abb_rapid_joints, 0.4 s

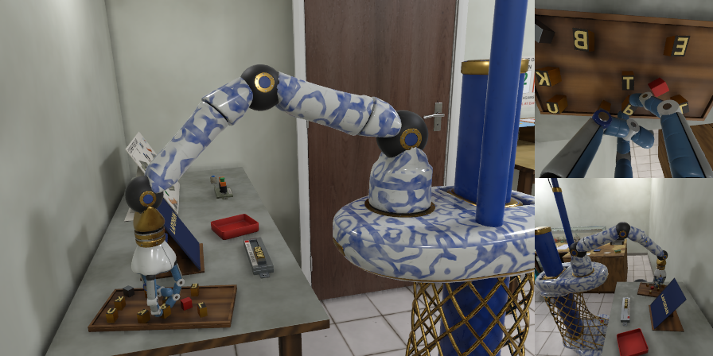R joints 8 63 18 72 -22 49 -124, 631 29 35, 0 -1 -100, -77 64 0, 27, tips 0 28 103, 16 9 147, -16 8 147. Torso joints 592. Base. Camera 536 836 523, -18 -95 -27, -98 20 -5
MoveAbsJ [7.6,62.6,18.3,72.3,-22.2,48.8,-124.2], vmax, fine, tool0;
g_MoveTo 27.2;
Set_thumb [0.0,28.4,102.7];
Set_index [15.6,8.7,146.7];
Set_middle [-16.5,8.5,147.0];
Set_torso [591.9];
Set_base [0.0,0.0,0.0];

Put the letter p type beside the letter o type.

MoveAbsJ [11.4,52.6,18.6,82.1,-20.2,48.8,-121.5], vmax, fine, tool0;
g_MoveTo 12.6;
Set_thumb [0.0,28.6,101.9];
Set_index [3.9,8.1,141.8];
Set_middle [-4.7,7.4,142.2];
